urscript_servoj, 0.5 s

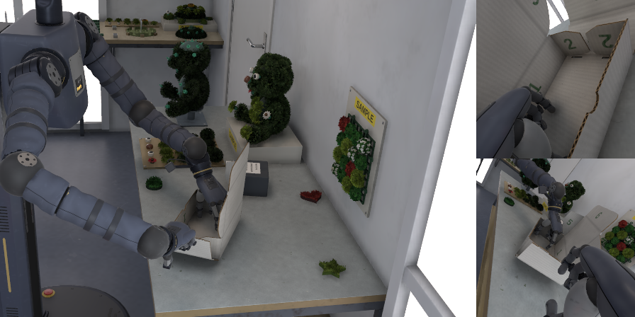R joints 26 74 -49 76 146 -65 -105, 441 -403 112, 11 35 -93, 28 89 37, 26, tips 16 19 106, 16 75 108, 7 44 74, -10 40 66, -22 39 59. L joints 35 6 -58 78 29 -56 5, 514 -94 16, 0 0 -100, -65 76 0, 49, tips 15 -2 124, 14 -89 125, 6 -44 72, -10 -40 65, -21 -40 58. Torso joints 772. Base. Camera 544 -1702 1038, 2 89 -45, 100 1 7
servoj([0.4484, 1.2943, -0.8491, 1.3260, 2.5434, -1.1369, -1.8255]) # right
rq_move(186) # right
set_thumb([0.016, 0.019, 0.106]) # right
set_index([0.016, 0.075, 0.108]) # right
set_middle([0.007, 0.044, 0.074]) # right
set_ring([-0.010, 0.040, 0.066]) # right
set_little([-0.022, 0.039, 0.059]) # right
servoj([0.6101, 0.0980, -1.0135, 1.3605, 0.5083, -0.9838, 0.0843]) # left
rq_move(125) # left
set_thumb([0.015, -0.002, 0.124]) # left
set_index([0.014, -0.089, 0.125]) # left
set_middle([0.006, -0.044, 0.072]) # left
set_ring([-0.010, -0.040, 0.065]) # left
set_little([-0.021, -0.040, 0.058]) # left
set_torso([0.772])
set_base([0.000, 0.000, 0.0000])

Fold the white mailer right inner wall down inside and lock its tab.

servoj([0.4441, 1.2529, -0.8483, 1.2511, 2.5395, -1.1714, -1.8655]) # right
rq_move(180) # right
set_thumb([0.017, 0.016, 0.110]) # right
set_index([0.015, 0.078, 0.113]) # right
set_little([-0.022, 0.040, 0.059]) # right
servoj([0.6004, 0.0933, -1.0227, 1.3132, 0.5111, -0.9600, 0.0690]) # left
rq_move(130) # left
set_thumb([0.015, -0.004, 0.124]) # left
set_index([0.015, -0.089, 0.126]) # left
set_ring([-0.010, -0.040, 0.064]) # left
set_torso([0.771])
set_base([0.000, 0.000, 0.0001])
